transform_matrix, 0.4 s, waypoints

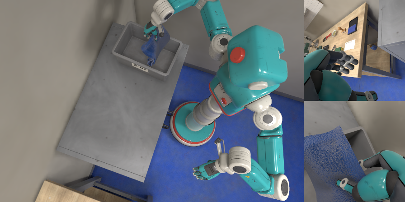R 223 -349 227, -19 24 -95, 82 -50 -29, 10, tips 16 19 82, 15 35 83, 3 44 81, -9 32 82, -18 31 73. L 302 199 271, 0 0 -100, -100 0 0, 43, tips 10 -4 82, 14 -58 83, 2 -57 83, -8 -58 80, -18 -59 72. Camera 439 87 1033, -11 -23 -97, -90 44 0
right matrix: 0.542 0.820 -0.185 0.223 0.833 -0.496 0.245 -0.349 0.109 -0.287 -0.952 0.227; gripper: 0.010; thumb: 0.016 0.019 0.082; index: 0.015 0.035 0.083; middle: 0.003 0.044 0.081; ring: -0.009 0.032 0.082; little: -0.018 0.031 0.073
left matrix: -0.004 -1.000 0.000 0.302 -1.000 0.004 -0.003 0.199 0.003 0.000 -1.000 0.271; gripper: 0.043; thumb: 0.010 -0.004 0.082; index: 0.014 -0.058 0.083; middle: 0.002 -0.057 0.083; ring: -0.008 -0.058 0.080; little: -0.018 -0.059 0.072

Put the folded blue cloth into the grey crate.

right matrix: 0.489 0.843 -0.225 0.212 0.868 -0.444 0.223 -0.335 0.088 -0.305 -0.948 0.170; gripper: 0.000; thumb: 0.015 0.052 0.064; index: 0.010 0.012 0.070; middle: 0.003 0.041 0.080; ring: -0.008 0.030 0.081; little: -0.018 0.032 0.072
left matrix: -0.004 -1.000 0.000 0.301 -1.000 0.004 -0.003 0.199 0.003 0.000 -1.000 0.271
